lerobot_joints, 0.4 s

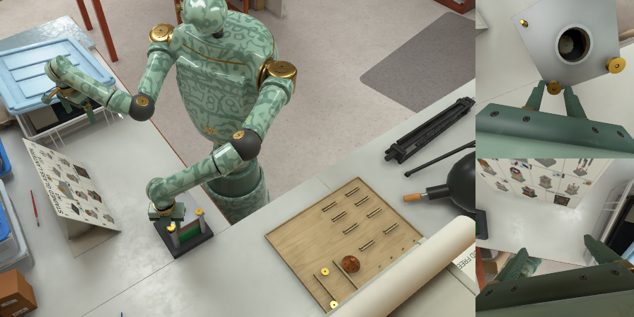R joints 81 -23 63 109 33 152 35, 408 -398 1122, 0 0 -100, 0 -100 0, 110. L joints 96 12 -117 62 -98 80 -128, 565 101 958, 0 0 -100, -47 88 0, 38. Torso joints 394. Base. Camera 1028 660 2142, -54 -33 -77, -50 87 -2
{"right_j1.pos": 80.5, "right_j2.pos": -23.4, "right_j3.pos": 62.9, "right_j4.pos": 109.2, "right_j5.pos": 32.7, "right_j6.pos": 151.6, "right_j7.pos": 35.4, "right_grip.pos": 100, "left_j1.pos": 96.0, "left_j2.pos": 11.5, "left_j3.pos": -116.5, "left_j4.pos": 61.6, "left_j5.pos": -98.4, "left_j6.pos": 80.1, "left_j7.pos": -127.7, "left_grip.pos": 34, "t1.pos": 394.1, "forward.pos": 0.0, "left.pos": 0.0, "turn_left.pos": 0.0}

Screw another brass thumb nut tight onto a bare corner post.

{"right_j1.pos": 80.5, "right_j2.pos": -23.4, "right_j3.pos": 62.9, "right_j4.pos": 109.2, "right_j5.pos": 32.7, "right_j6.pos": 151.6, "right_j7.pos": 35.4, "right_grip.pos": 100, "left_j1.pos": 95.1, "left_j2.pos": 11.7, "left_j3.pos": -114.8, "left_j4.pos": 61.3, "left_j5.pos": -100.4, "left_j6.pos": 81.5, "left_j7.pos": -77.1, "left_grip.pos": 34, "t1.pos": 394.0, "forward.pos": 0.0, "left.pos": 0.0, "turn_left.pos": 0.0}
